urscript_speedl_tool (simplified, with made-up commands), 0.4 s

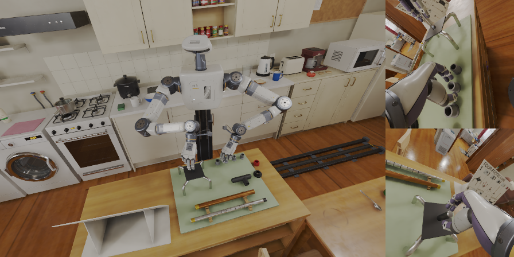R -57 762 683, 0 100 -1, -24 -1 -97, 34, tips 15 22 124, 24 71 125, 6 71 125, -10 40 66, -21 39 59. L 160 882 828, 0 100 0, 72 0 69, 37, tips 15 -21 124, 24 -73 125, 7 -73 125, -10 -40 67, -22 -39 60. Base. Camera 927, -5 59 80, 100 8 0

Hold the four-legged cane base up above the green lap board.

right: speedl(in_tool([0.000, 0.000, 0.000, 0.00, 0.00, 0.00]), a=5)
right: rq_move(211)
right: set_thumb([0.002, 0.034, 0.000])
right: set_index([-0.005, -0.015, 0.001])
right: set_middle([-0.005, -0.018, 0.001])
right: set_ring([0.000, 0.000, 0.000])
right: set_little([0.000, 0.000, 0.000])
left: speedl(in_tool([-0.002, -0.001, -0.002, 0.00, 0.00, 0.00]), a=5)
left: rq_move(158)
left: set_thumb([0.000, 0.000, 0.000])
left: set_index([0.000, 0.000, 0.000])
left: set_middle([0.000, 0.000, 0.000])
left: set_ring([0.000, 0.000, 0.000])
left: set_little([0.000, 0.000, 0.000])
set_base([0.000, 0.000, 0.000])
